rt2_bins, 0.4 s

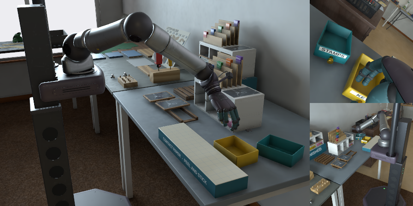R 562 -376 87, 10 -10 -99, 7 -99 10, 36, tips 15 23 125, 24 73 126, 6 75 126, -10 40 66, -22 39 60. Base. Camera -104 -1332 630, 33 87 -36, 93 -36 -3

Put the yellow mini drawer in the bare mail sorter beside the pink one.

0 125 114 127 124 138 131 199 128 131 127 128 126 128 128 126 127 128 128 128 128 128 128 128 128 128
